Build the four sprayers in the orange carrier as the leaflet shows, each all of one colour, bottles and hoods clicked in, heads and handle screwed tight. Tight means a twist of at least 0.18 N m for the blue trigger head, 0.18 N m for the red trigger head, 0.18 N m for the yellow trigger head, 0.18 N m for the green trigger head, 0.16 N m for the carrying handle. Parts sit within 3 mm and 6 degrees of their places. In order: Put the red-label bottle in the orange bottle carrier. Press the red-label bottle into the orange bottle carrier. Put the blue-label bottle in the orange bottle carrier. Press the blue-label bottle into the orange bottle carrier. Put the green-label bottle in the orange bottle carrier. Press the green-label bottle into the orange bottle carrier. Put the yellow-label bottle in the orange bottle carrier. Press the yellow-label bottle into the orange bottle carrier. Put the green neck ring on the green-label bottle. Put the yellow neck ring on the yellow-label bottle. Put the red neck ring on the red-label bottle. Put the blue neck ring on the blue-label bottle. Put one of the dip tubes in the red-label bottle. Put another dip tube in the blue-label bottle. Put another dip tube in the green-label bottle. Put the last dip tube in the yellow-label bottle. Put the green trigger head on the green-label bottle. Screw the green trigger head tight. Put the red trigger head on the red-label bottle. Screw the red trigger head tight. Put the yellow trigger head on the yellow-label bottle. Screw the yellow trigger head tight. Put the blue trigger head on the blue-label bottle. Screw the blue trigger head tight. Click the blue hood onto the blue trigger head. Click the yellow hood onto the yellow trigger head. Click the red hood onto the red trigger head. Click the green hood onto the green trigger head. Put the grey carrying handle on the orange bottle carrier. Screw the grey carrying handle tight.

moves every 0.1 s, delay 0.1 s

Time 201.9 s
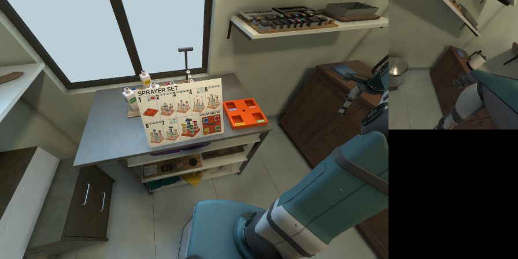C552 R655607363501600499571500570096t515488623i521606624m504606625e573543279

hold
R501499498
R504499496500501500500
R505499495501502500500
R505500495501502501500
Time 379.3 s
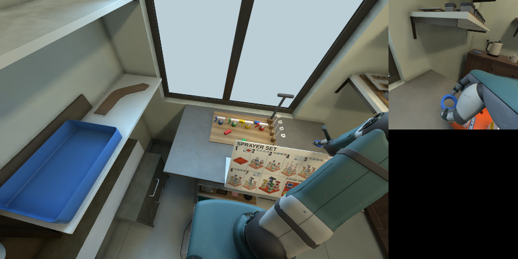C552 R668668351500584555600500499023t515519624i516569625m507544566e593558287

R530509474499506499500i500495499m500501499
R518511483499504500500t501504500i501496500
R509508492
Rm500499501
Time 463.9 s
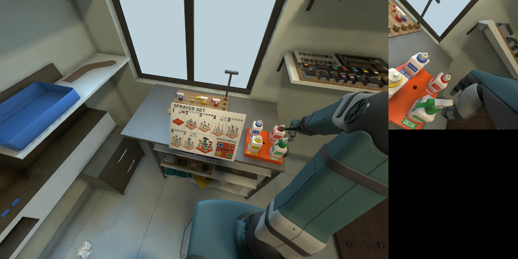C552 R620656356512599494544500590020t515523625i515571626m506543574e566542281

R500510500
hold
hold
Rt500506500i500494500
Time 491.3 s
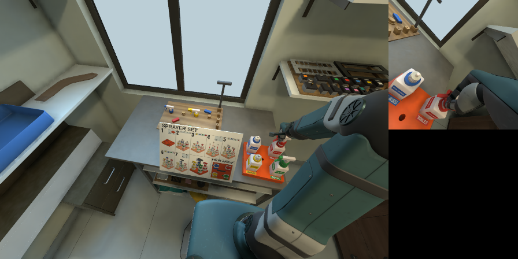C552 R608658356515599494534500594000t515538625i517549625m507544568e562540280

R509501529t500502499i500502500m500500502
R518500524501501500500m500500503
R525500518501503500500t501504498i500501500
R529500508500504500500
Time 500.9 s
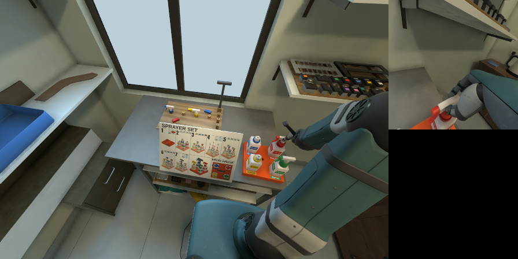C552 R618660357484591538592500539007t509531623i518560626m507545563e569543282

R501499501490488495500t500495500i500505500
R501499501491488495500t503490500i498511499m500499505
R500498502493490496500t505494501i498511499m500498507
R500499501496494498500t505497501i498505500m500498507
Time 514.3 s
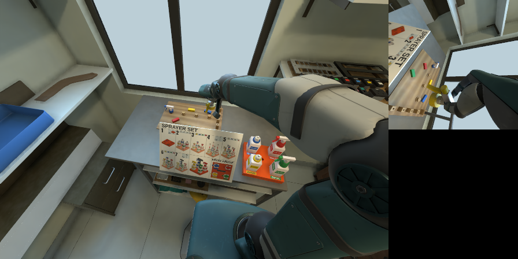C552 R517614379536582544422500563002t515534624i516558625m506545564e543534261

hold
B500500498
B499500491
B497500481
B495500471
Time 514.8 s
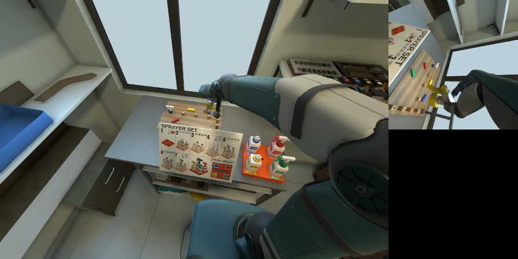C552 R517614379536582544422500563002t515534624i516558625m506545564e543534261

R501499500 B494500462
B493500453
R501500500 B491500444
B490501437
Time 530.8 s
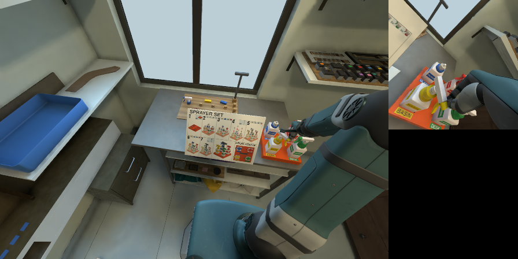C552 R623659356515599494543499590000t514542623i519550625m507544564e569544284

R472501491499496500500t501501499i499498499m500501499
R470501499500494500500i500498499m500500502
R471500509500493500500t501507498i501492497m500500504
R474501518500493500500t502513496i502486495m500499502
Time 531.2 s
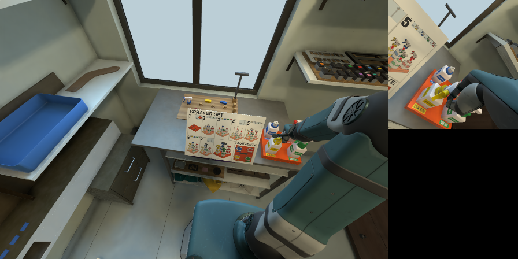C552 R611659353515599495537499593000t514540623i518551625m507545564e564541280

R481501526500493501500t503515495i502484494
R489501530500495501500m500500498
R499500532500497500500t503514495i502487494m500501498
R507500530500498500500t503509498i501493498m500501500
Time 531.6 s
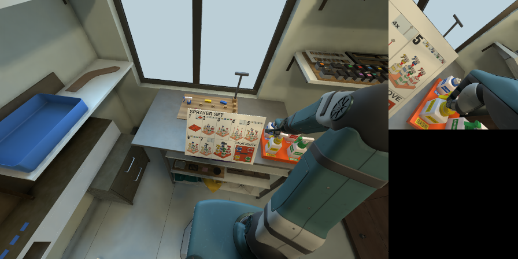C552 R605660364515599495529500596000t512541624i517549625m507544564e563542284

R516500526500500500500t503506498i501497499m500501500
R523500519500503500500t503502499i501503501m500499502
R528500510501504500500t502502499i500503501m500499505
R530500501501505500500t502508498i501495498m500499506
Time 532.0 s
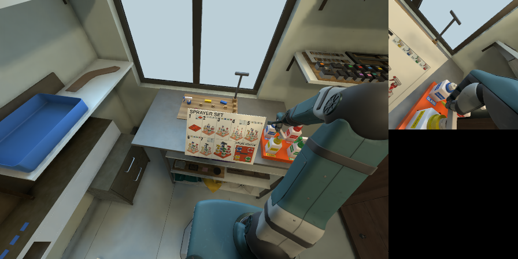C552 R613660373515599495530501595000t513538624i518549625m507544565e567546291

R529501491500506500500t502511497i501494497m500500502
R527501482500506500500t502513496i501491496m500500499
R520500475500506500500t502510497i500495498m500500498
R512500470500505500500
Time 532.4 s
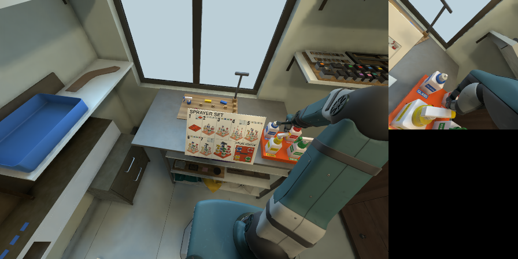C552 R624660369515599494539500592000t513539624i518547624m507544568e571548291

R502500469500504499500t503510498
R493501470t502508498i500498499m500500499
R483501474t502503499i499503501m499500500
R477501480500499500500t502502499i499504501m500500503
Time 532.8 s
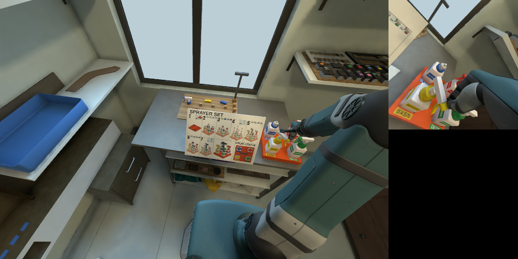C552 R623660356515599493543500590000t512539625i518548625m507544567e570544285

R472500489500496500500i500503501m500500505
R471500498499495500500t502504499i501500500
R476501505499495501500t502509497i501494497m500500501
R483501509500496501500t503516494i502486494m500500497
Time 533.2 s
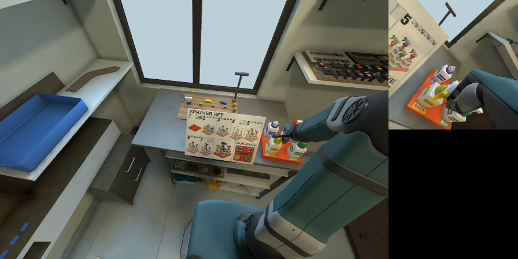C552 R612660353515599494538500593000t513540624i518550625m506544571e565541280

R489501508500497500500t503509498i501494498
R494500506500498500500m500500497
R498498502t503508498i499497499
R502495499500501500500t502504499i498501500m500500501
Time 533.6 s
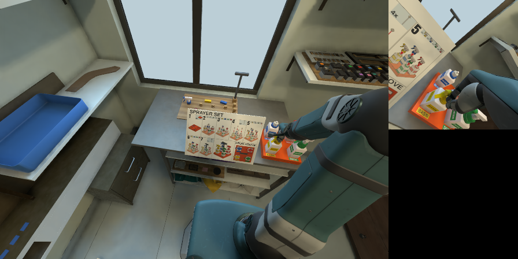C552 R608661356515599495534500594000t513540624i519548625m506544568e563541281

R504487497i499500500m500500503
R504481498500501500500
R504485503t503498500i500504501m500500502
R506494508500499500500t502489500i498516502m500500503
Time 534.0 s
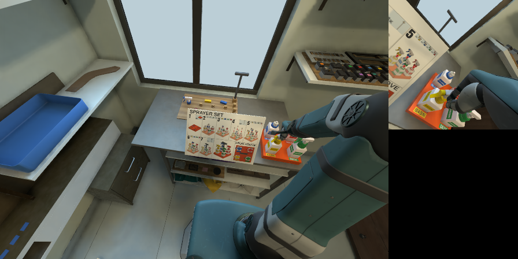C552 R610655355515599495535500594000t512540624i517551626m506544570e562540278

R507499511499499499500t502483500i498520501m500500504
R507500510499498499500t501485500i498521500
R506500510
R506500510500499499500i500503499
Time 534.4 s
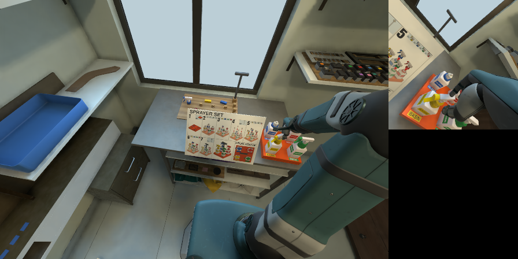C552 R612654359516598494533501594019t515524624i515571627m506544574e563540280

R506500510500499499500t500499500i500499499
R506499509500499499500
R504499506500499499500
R501500502
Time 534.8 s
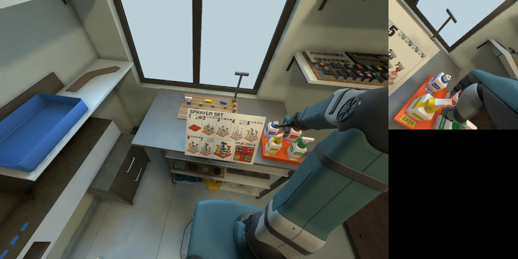C552 R615654363518598494532500595021t515522624i515571626m506544575e565542283

hold
hold
R500506500
R501512500
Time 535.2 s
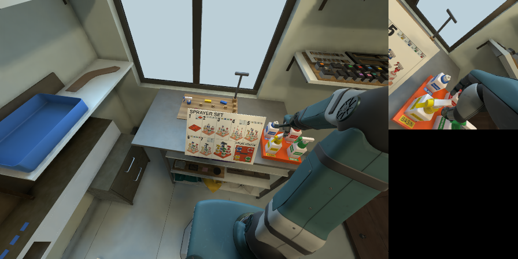C552 R615654363518598494532500595021t515522624i515571626m506544575e565542283

R501515500
R500513500
R500508500
hold
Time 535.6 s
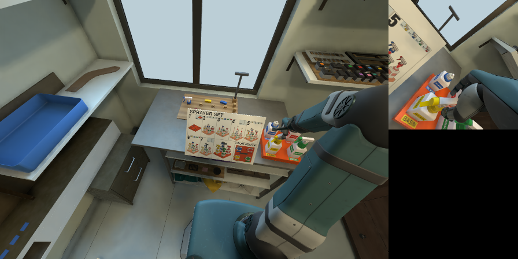C552 R615660363518598494532500595021t515522624i515571626m506544575e567544286

R500500500
Rt500505500i500495500
hold
Rt500505500i500495500
Rt500505500i500495500
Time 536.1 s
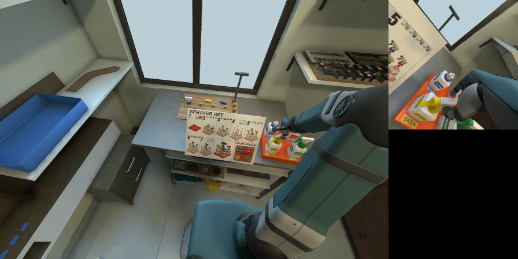C552 R615660363518598494532500595016t515526624i515568626m506544575e567544286

Rt500504500i500495500
Rt500504500i500495500
Rt500499500i500495500
Rt500505498i500495498m500500499
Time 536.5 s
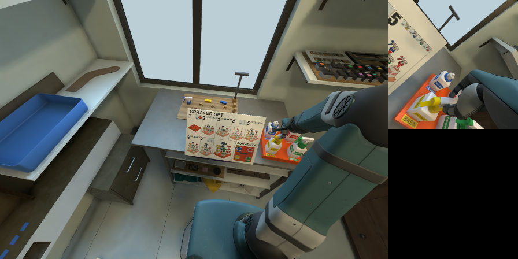C552 R615660363518598494532500595010t515529625i515563626m506544575e567544286

Rt501511497i501490497m500500497
hold
Rt501508498i501493498m500500497
R501500500501504503500t501508498i501493498m500500497
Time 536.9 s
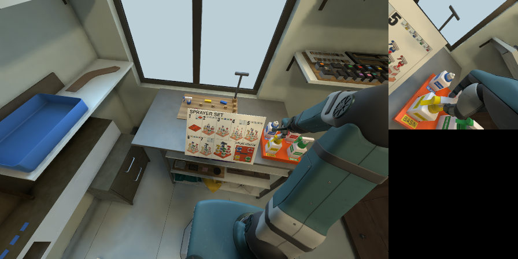C552 R615660363518598494532500595007t515531624i515561625m506544572e567544286

R502500500503509506500i501492497m500500497
R502499500504512508500t501509498m500500497
R502500499504514509500m500500497
R502500499505515509500t501510498i501492498m500500497
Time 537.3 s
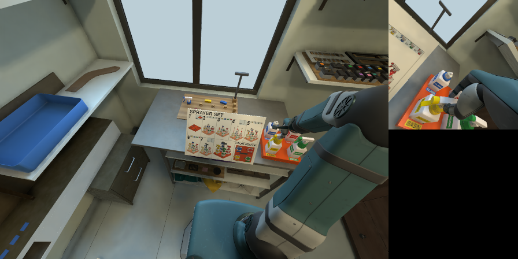C552 R615660363509600496544500590007t515531624i516560625m507544568e567544286

R502500499505514509500t502510497m500500497
R502500499505514508500m500500497
R502500499506514508500t503511497i502490497m500500497
R502500498507515508500t503513496i502489496m500501498
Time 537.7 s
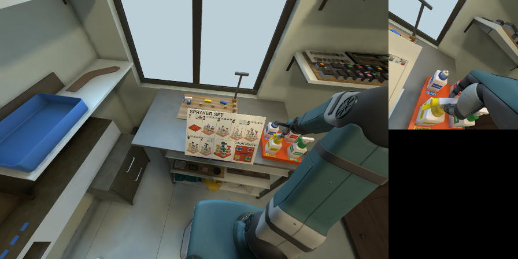C552 R615660363496600503562500579007t514531624i516560625m507544564e568544286

R502500498507515507500t504514496i502488496
R502500498507514507500t505515496
R502501498508514507500t506515496
R502501497509514507500t507515496i501488496
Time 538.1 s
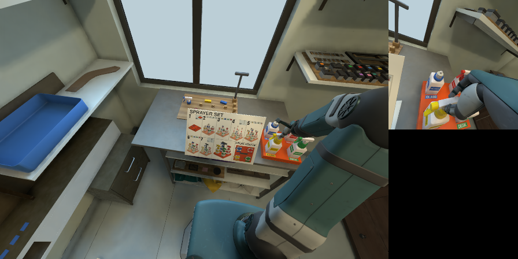C552 R615660363487598515577500564007t511531624i517560625m507545563e568544285

R502501497509514506500
R502501497510513506500
R502501497510513506500t510515496
R502502496509512505500
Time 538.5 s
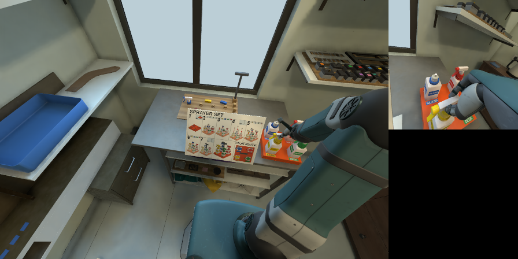C552 R615660363483593532588499548006t509532624i516560625m507545563e568544285

R502502496508510504500t513515496
R502501497505506503500
R502501498
hold
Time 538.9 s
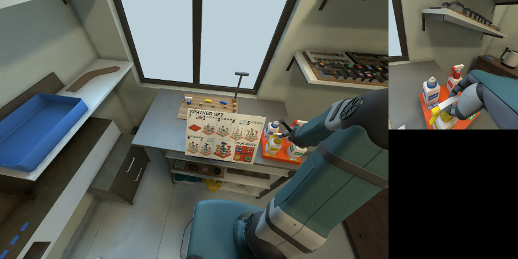C552 R615660363482589542592500539006t508532623i517560626m507545563e569544285

R502501498499500500500t511511498i501490497
R502501499496497498500t504504500i500497499
R502500500493493497500t500499500i500501500
R501499501491490495500t500497500i500503500
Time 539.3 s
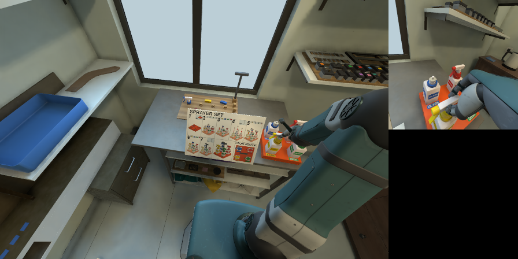C552 R615660363482591538591500542007t508532624i517561626m507545563e569544285

R501499501490488494500t500495500i499505500
R501498501491488495500t504490500i499510499m500499505
R501498502493490496500t505493500i498510499m500499506
R500499501496494497500t505497501i499505500m500500506
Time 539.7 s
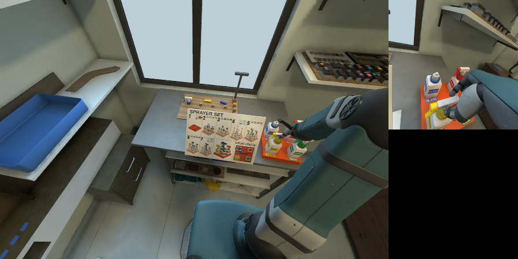C552 R615660363484596523583500556018t510524624i516569625m507544566e568544285

Ri499500501m500500506
Rt502501500i500498500
hold
Rt501500500m499500502
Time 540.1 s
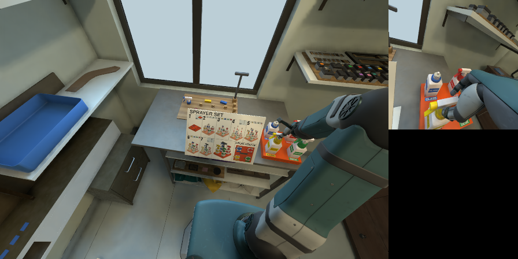C552 R616660363485597520581500559019t515523624i515571625m507544573e568544285

hold
R500498500
R500488500499499500500
R501478500498498499500
R501478500498496498500
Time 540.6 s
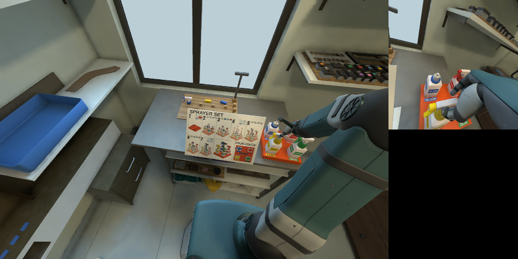C552 R616657363486597519580500560020t515523624i515571625m506544574e567543283

R501484500497495497500
R502489500496494496500
R502490499496492495500
R502493499496492495500
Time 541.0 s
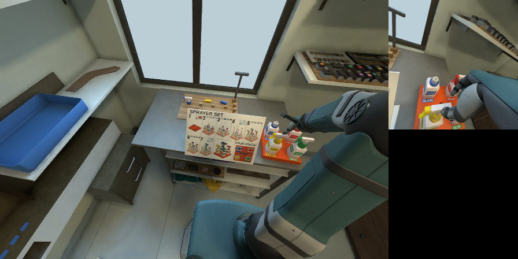C552 R616650362489598514575499566020t515523624i515571625m506544574e565541280

R502496499496493496500
R502497500495493496500
R502496499495492496500
R502496499496492496500
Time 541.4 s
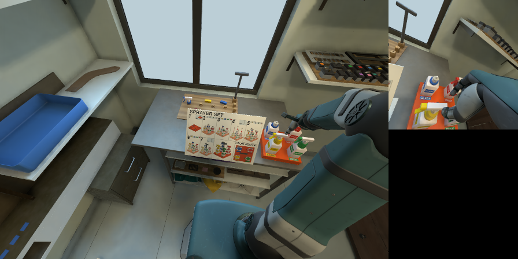C552 R617648362494600506567499574020t515523624i515571625m506544574e564541279

R502496499497493496500
R501495500497494497500
R501495500497495498500
hold
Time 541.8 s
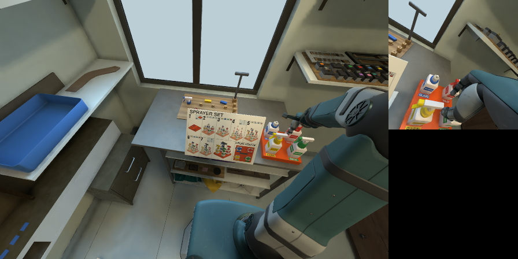C552 R618646361499600501560500580020t515523624i515571625m506544574e564540278

hold
hold
R500499499 B504500501
B515500501
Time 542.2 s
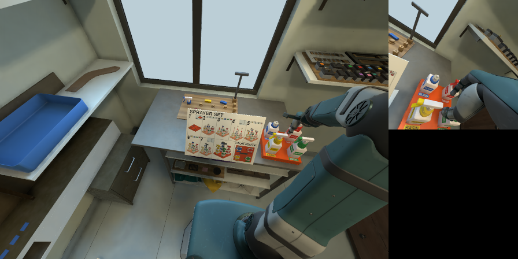C552 R618646361500600500558500581020t515523624i515571625m506544574e564540278

B531500500
R501502503 B545500499
B554500499
B556500500
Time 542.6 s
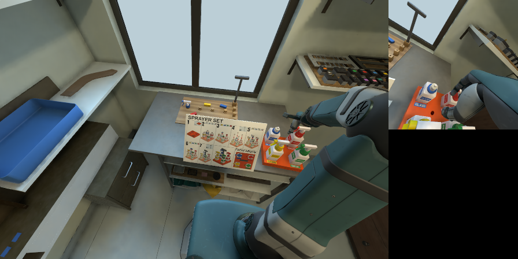C552 R618646361500600500559500581020t515523624i515571625m506544574e563540275

B552500500
B543500500
B530500500
hold
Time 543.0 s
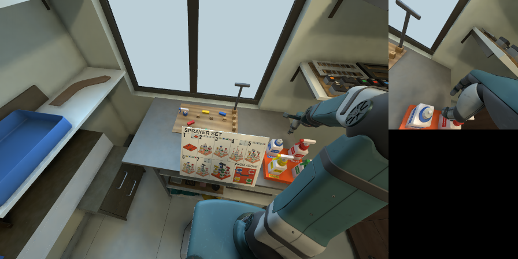C553 R618646361500600500559500581020t515523624i515571625m506544574e563540276

hold
hold
R500500500
hold
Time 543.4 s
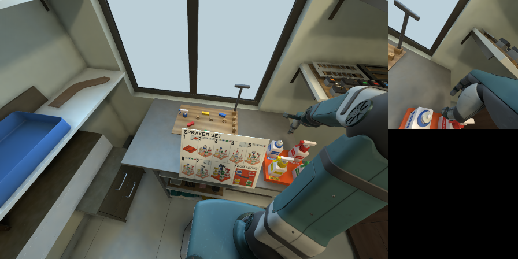C552 R619646361500600500559500581020t515523624i515571625m506544574e564540279

hold
hold
hold
hold
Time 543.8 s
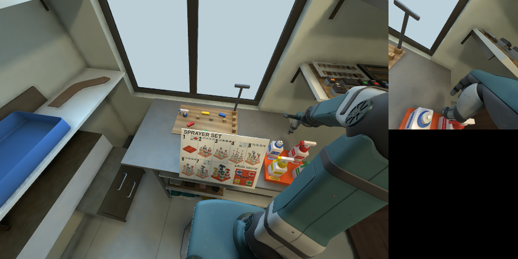C552 R619646361500600500559500581020t515523624i515571625m506544574e564540278

hold
B500500505
B502500519
B503500538
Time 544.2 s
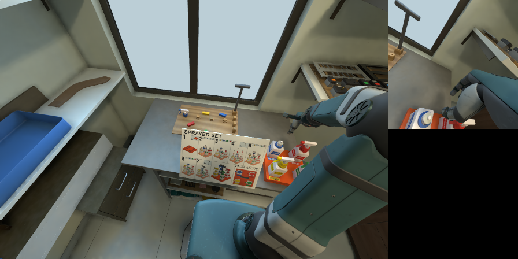C552 R618646361500600500559500581020t515523624i515571625m506544574e564540278

R499500501 B504500550
B504500552
B503500543
B502500525
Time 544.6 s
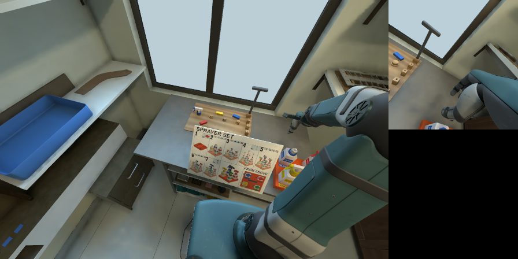C552 R618646361500600500558500581020t515523624i515571625m506544574e565540278

hold
R501500499
hold
hold
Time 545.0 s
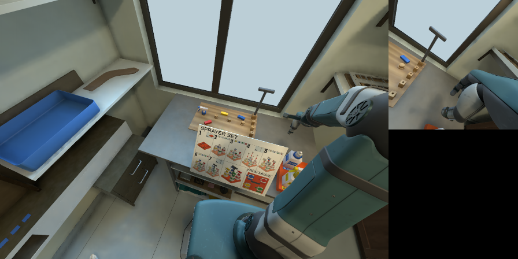C552 R619646361500600500559500581020t515523624i515571625m506544574e564540278

hold
R500500500500500500500
hold
hold
R492502507501499501500
